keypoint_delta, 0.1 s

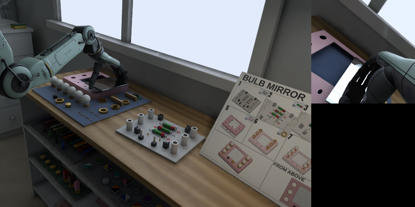R -185 435 1096, 0 100 0, 68 0 73, 115, tips 20 -25 141, 27 136 143, 5 136 144, -16 136 140. Base. Camera 498, 4 43 90, 100 -9 0

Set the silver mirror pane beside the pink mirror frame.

R456499528500500501500500501t499516505i500489504m500494501r500497501 B500500500
